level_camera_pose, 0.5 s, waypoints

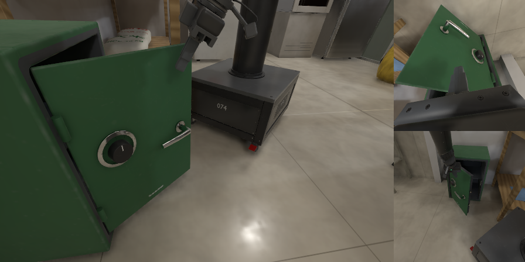R -32 115 427, -47 88 5, 15 14 -98, 0. Camera 605, 2 57 82, 100 -3 0
R492529357453588505515514402000

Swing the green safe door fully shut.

R487532361453588505515513402000
